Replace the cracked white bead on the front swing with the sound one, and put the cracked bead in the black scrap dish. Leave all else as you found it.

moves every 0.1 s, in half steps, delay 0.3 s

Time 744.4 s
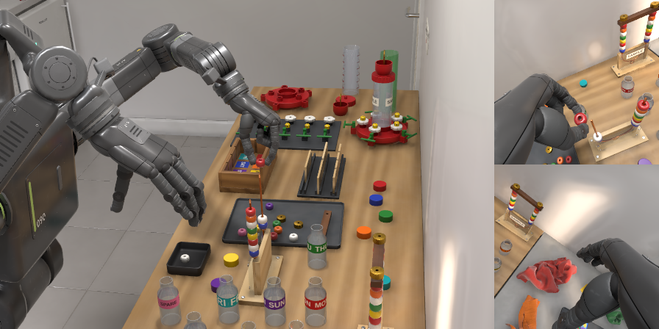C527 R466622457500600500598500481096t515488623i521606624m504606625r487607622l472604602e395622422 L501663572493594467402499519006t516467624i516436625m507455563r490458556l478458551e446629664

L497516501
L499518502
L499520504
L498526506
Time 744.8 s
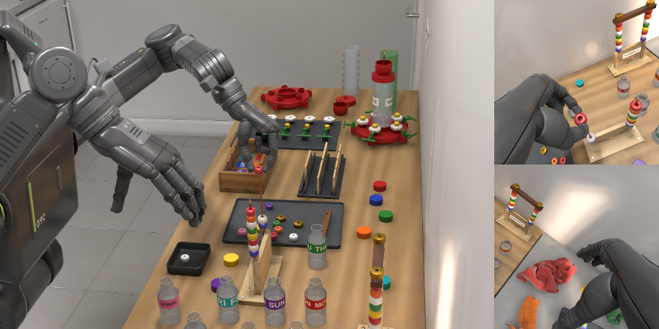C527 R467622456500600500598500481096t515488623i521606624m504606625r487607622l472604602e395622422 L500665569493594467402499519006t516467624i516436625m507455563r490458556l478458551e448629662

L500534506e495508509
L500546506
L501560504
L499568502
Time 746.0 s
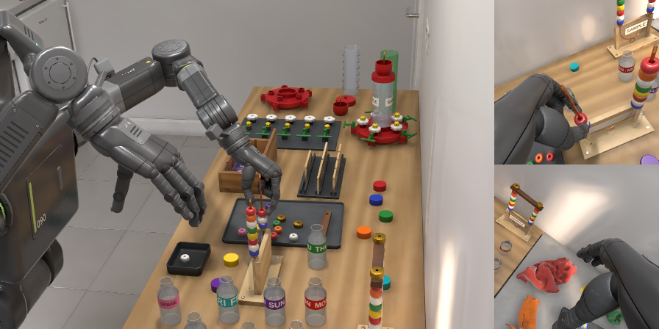C527 R467622457500600500598500481096t515488623i521606624m504606625r487607622l472604602e395622422 L501691570493594467402500520006t516467624i516436625m507455563r490458556l478458551e449639664

Lt500497499i500503499r500499500
Lt500501500i500499500r500501500
Lt500501500i500499500r500501500
Lt500502500i500498500
Lt500502500i500498500
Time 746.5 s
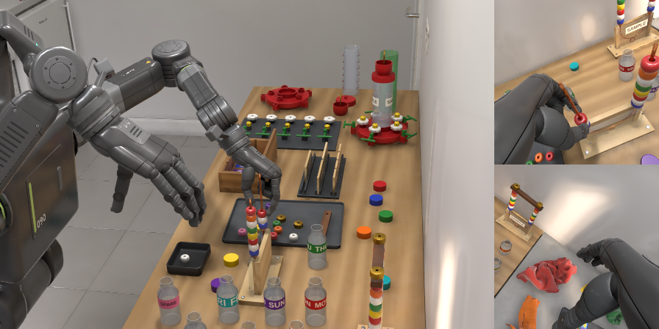C527 R467622457500600500598500481096t515488623i521606624m504606625r487607622l472604602e395622422 L501692570493594467402500519007t516467624i516436625m507455563r490457556l478458551e449639664

Lt500503500i500497500
Lt500505500m500501504r500500503l500501503
Li500499500m500501506r500501504
Li499500500m500500506r500503504l501502506
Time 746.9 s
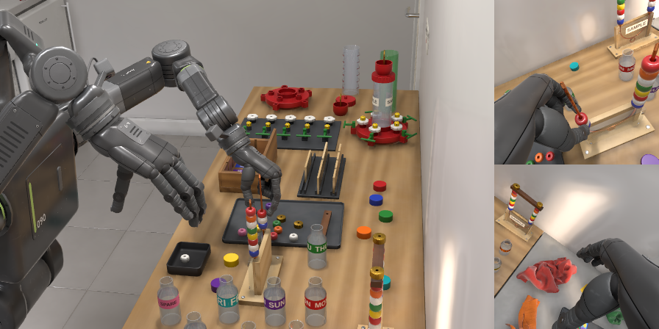C527 R467622457500600500598500481096t515488623i521606624m504606625r487607622l472604602e395622422 L501692570493594467402500519010t516469624i516434625m507455563r490458556l478458551e449639664

L499498504t499502500m500500506r500501506l500501503
L503494522m500500502
L508490547m500500502l500500502e467500525
L509494575m500500502r500500502
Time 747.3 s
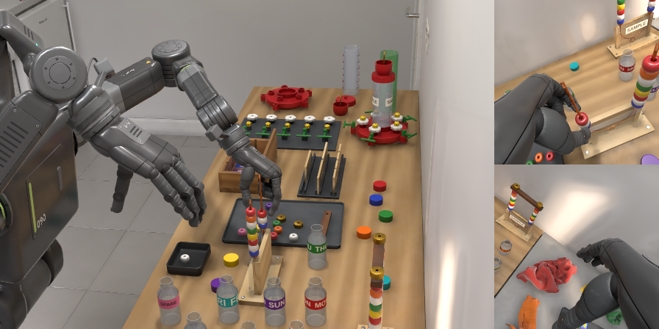C527 R467622457500600500598500481096t515488623i521606624m504606625r487607622l472604602e395622422 L501692570493594467402500519015t516474624i516432625m507456567r490459559l478459553e449639664

L506504590
L499528594r500500501l501500502
L491548592m499500502
L486560588
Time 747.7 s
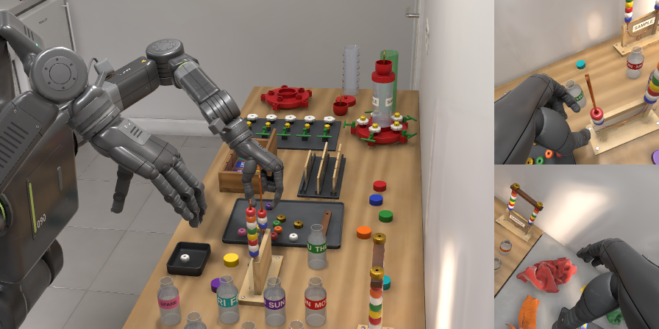C527 R467622456500600500598500481096t515488623i521606624m504606625r487607622l472604602e395622422 L502691578493594467402500519017t515475624i515431625m507456572r490460565l478460557e443640669

L487562584m500500501l500501501
L489568572
L490572558
L493564534
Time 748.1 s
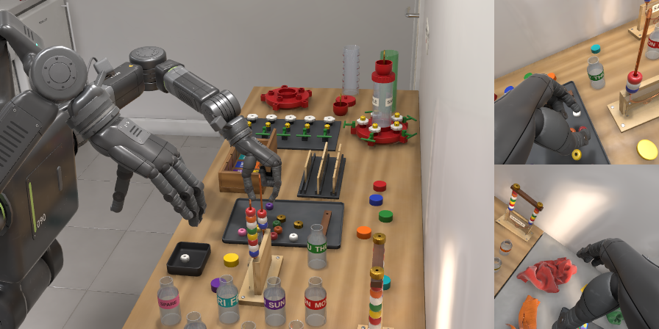C527 R466622457500600500598500481096t515488623i521606624m504606625r487607622l472604602e395622422 L501700597493594466402500520016t515475624i515431625m506456574r490460566l479460559e430647678

L498550514
L500526500
L499508497
hold
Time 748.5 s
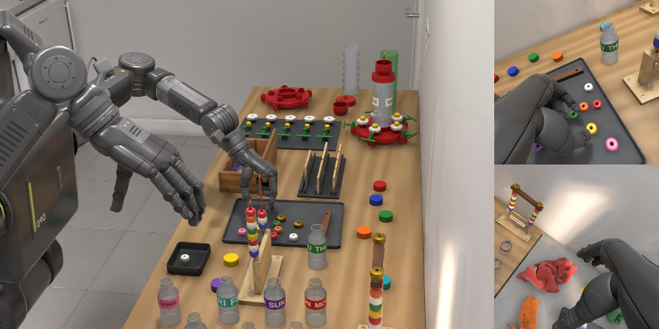C527 R466622457500600500598500481096t515488623i521606624m504606625r487607622l472604602e395622422 L499712609493594466402500519016t515475624i515431625m507456574r490460566l479461560e422652682

hold
hold
L499508491
L497520484
L495526484
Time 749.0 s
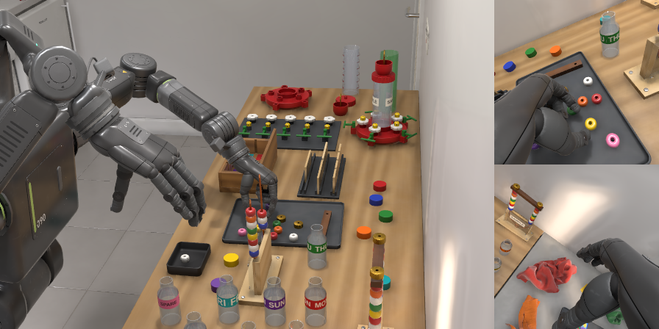C527 R466622457500600500598500481096t515488623i521606624m504606625r487607622l472604602e395622422 L499717610493594467402500519016t515475624i515431625m507456574r490460566l479461560e422652682

L495524490
L497520495
L499518497
L500512500
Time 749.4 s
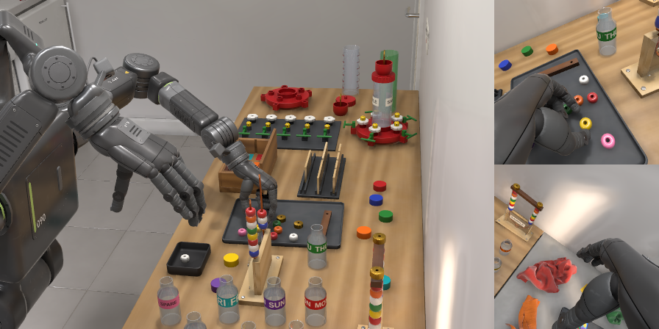C527 R466622457500600500598500481096t515488623i521606624m504606625r487607622l472604602e395622422 L499721607493594467402499519016t515475624i515431625m507456574r490460566l479461560e424653681

hold
hold
hold
Lt500495500i500504500
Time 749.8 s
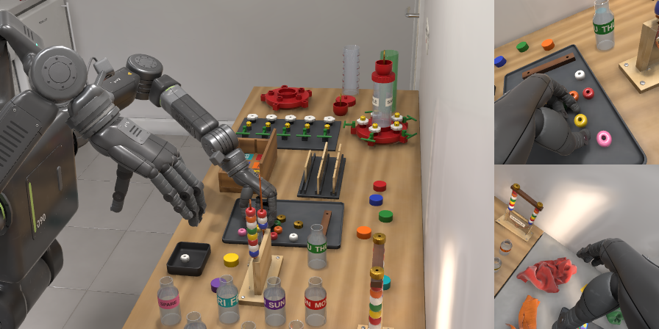C527 R466622457500600500598500481096t515488623i521606624m504606625r487607622l472604602e395622422 L499725607493594467402499519016t515475624i515431625m507456574r490460566l479461560e426653680

hold
Lt500495500i500504500
Lt500496500i500504500
Lt500496500i500504500
Lt500498500i500503500
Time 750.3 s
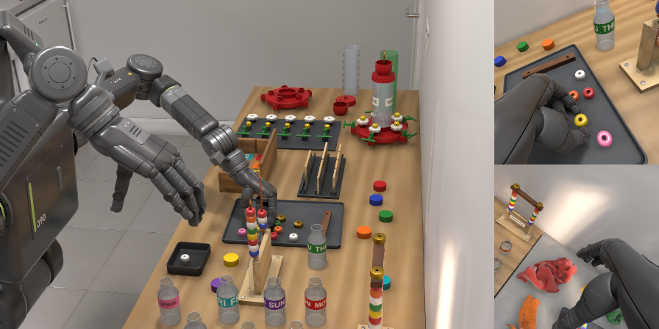C527 R466622457500600500598500481096t515488623i521606624m504606625r487607622l472604602e395622422 L499725607493594467402500519011t515471624i515435625m507456574r490460566l479461560e426653680

Lt500497499i500504499l500500499
Lt500492497i501508497m500500497r500500498l501499498
Lt501489496i502511496r500500497l501500497
Lm500500497r500500497l501499497
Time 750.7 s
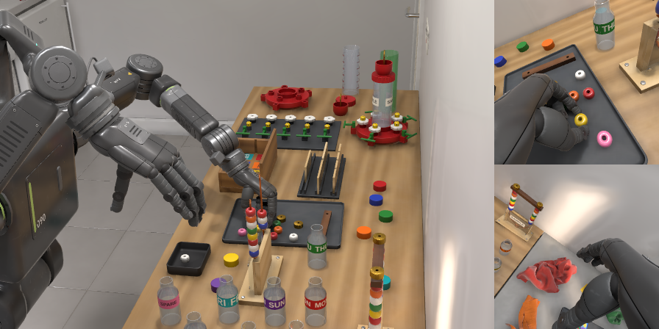C527 R466622457500600500598500481096t515488623i521606624m504606625r487607622l472604602e395622422 L499725607493594467402500519008t515469625i515436626m507456574r490460566l479461560e426653680

L498486499t501489497m500500497r500500497
L498464499m500500497r500500497l500500498
L500436494m500500497r500500497l500500498
L500414487e492482506
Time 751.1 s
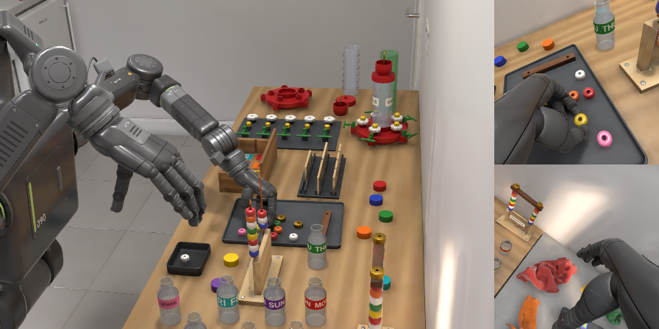C527 R466622457500600500598500481096t515488623i521606624m504606625r487607622l472604602e395622422 L499725607493594467402499519007t515469624i516438625m507456571r490460563l479460557e426653680

L502402473m500500497r500499497l500499498
L505404459500502500500
L505410447
L506408443m500500497r499499498l500499498
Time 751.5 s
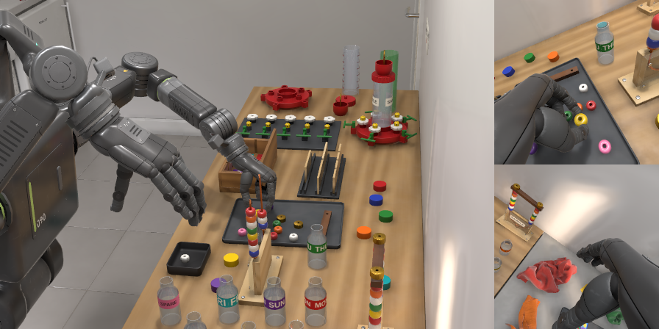C527 R466622457500600500598500481096t515488623i521606624m504606625r487607622l472604602e395622422 L499714606493594467402500519007t515468624i516438625m507456568r490460560l479460554e424651681

Re500502500 L505408441e542462476
L506410443
L506410443m500499499r500499499
L506410443
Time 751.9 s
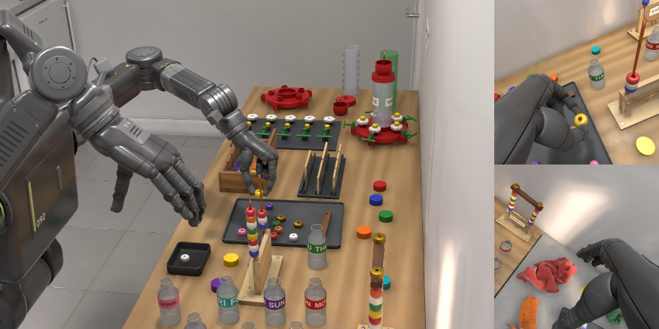C527 R466622457500600500598500480096t515488623i521606624m504606625r487607622l472604602e395622422 L500695596493594467402500520007t515468624i516438625m507456565r490459558l478459553e429647679

L505414445
L503422451
L502438461e525460468
L500456473
